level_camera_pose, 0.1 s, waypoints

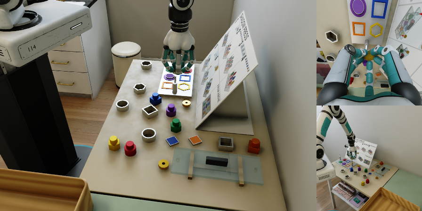R 67 512 860, 0 100 -1, 52 -1 -85, 24, tips 0 -18 144, 18 -6 144, 12 15 144, -12 18 145, -21 -8 145. Base. Camera 1418, -1 62 78, 100 1 0
R517628465500600499552499415024t500500500i500500500m500500500r500500500l500500500 B500500500

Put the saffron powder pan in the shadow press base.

R522632473501600499547499412008t500510494i483506490m488486489r511484489l519509489
